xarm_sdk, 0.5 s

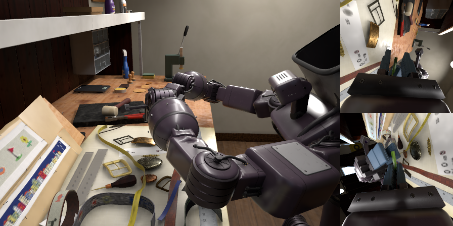R 711 -51 186, 39 82 -40, 0 -44 -90, 7. L 757 -29 189, 36 -81 -46, 0 -50 87, 28. Camera 598 988 532, 8 -94 -32, -100 -8 -1
right.set_servo_cartesian([711.4, -51.3, 186.4, -114.3, -9.9, -21.2])
right.set_gripper_position(64)
left.set_servo_cartesian([756.6, -29.0, 189.3, 118.1, -10.2, 18.7])
left.set_gripper_position(253)

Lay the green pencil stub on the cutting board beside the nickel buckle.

right.set_servo_cartesian([727.0, -72.6, 173.5, -122.2, -12.1, -19.1])
right.set_gripper_position(4)
left.set_servo_cartesian([751.5, 9.3, 204.8, 121.4, -11.6, 17.6])
